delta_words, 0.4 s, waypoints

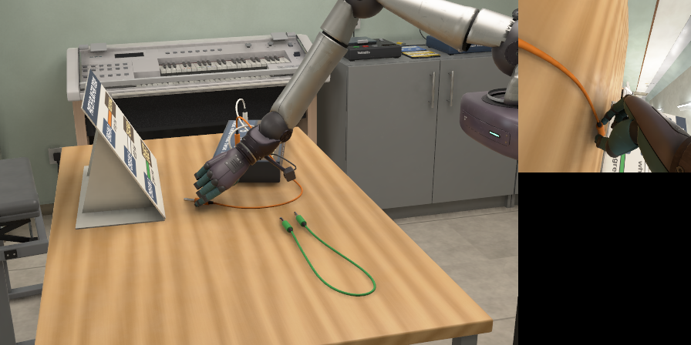R -145 603 1516, -68 68 27, -37 0 -93, 10, tips 15 29 124, 15 65 125, 7 43 75, -10 40 66, -21 39 59. Base. Camera 615, -1 34 94, 100 3 0

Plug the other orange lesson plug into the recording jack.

R down 2 away 1 tipaway 0 close 8t501507499i501494499m500500497r500500497l500500498 B500500500
